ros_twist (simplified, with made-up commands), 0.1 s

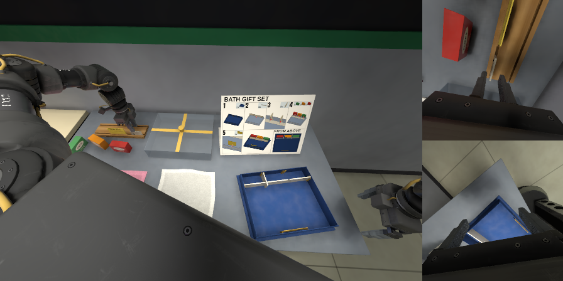R 401 -375 165, 0 0 -100, -100 0 0, 110. L 415 626 81, 0 -1 -100, 92 39 0, 26. Base. Head 25 54. Camera 116 31 683, 53 25 -81, 42 -91 0

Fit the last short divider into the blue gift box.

right_twist: {linear: {x: 0.000, y: 0.000, z: 0.000}, angular: {x: 0.00, y: 0.00, z: 0.00}}
right_gripper: {position: 0.110}
left_twist: {linear: {x: -0.001, y: -0.006, z: -0.051}, angular: {x: 0.00, y: 0.00, z: -0.04}}
left_gripper: {position: 0.026}
cmd_vel: {linear: {x: 0.000, y: 0.000}, angular: {z: 0.00}}
head: {pan: 0.00, tilt: 0.00}
